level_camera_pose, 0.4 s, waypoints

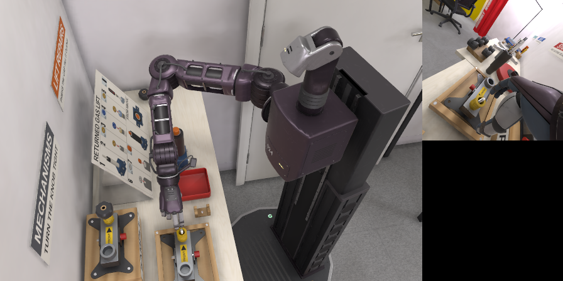R -106 1030 536, -2 100 -1, 17 -1 -99, 59, tips 12 4 105, 20 75 106, 6 75 105, -8 34 55, -18 33 50. Base. Camera 1190, 0 78 62, 100 1 0
R473758384498600499517499401059t500500500i500500500m500500500r500500500l500500500 B500500500

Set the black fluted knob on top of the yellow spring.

R461754420493600501475499403059l501500499
